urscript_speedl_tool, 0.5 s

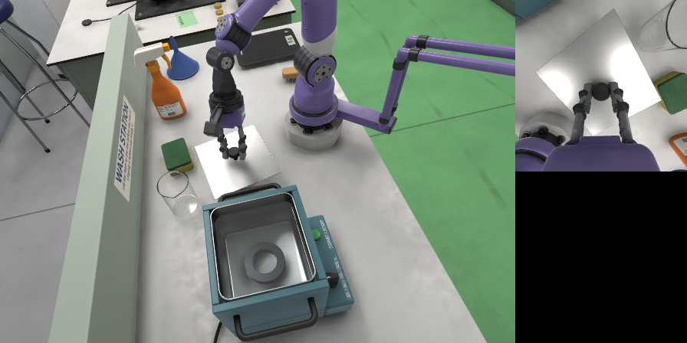R -118 533 461, -4 97 -26, -99 0 16, 26. Camera 1454, -10 79 60, 99 12 0

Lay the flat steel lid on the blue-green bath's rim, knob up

speedl(in_tool([0.117, -0.008, -0.200, -0.02, 0.00, 0.11]), a=5)
rq_move(254)
